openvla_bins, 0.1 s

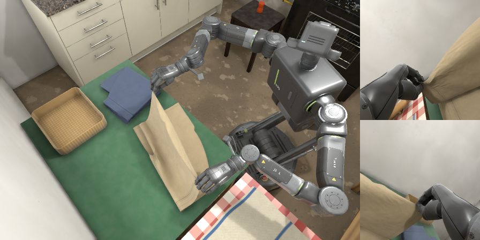R -104 -131 1093, -54 68 50, -68 -1 -73, 0, tips 13 52 119, 19 57 125, 3 57 126, -12 52 122, -28 54 109. L 82 253 961, -55 68 49, 67 1 74, 0, tips 16 -50 121, 25 -58 126, 4 -57 125, -12 -51 122, -27 -53 109. Base. Camera 1871, 0 -53 -85

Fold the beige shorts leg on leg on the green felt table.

118 129 117 129 129 127 0 128 128 128 128 128 128 128 128 128 128 128 128 128 128 128 122 128 122 128 129 127 0 128 128 128 128 128 128 128 128 128 128 128 128 128 128 128 128 128 128
